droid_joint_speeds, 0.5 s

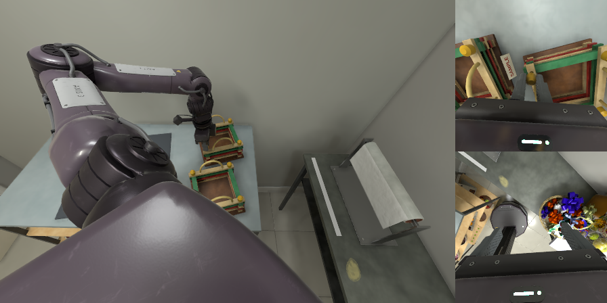R joints 1 138 13 118 -73 47 131, 379 -342 415, 0 0 -100, 0 -100 0, 110. L joints 36 95 -57 107 -69 -2 59, 339 482 122, 0 0 -100, 69 72 0, 17. Torso joints 811. Base. Head 50 52. Camera 101 59 695, 39 47 -79, 77 -64 0

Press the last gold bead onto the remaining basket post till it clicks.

[0.00, 0.00, 0.00, 0.00, 0.00, 0.00, 0.00, 0.00, -0.03, -0.03, -0.03, -0.03, 0.05, -0.03, -0.02, 1.00, 0.000, 0.000, 0.000, 0.000, 0.00, 0.00]
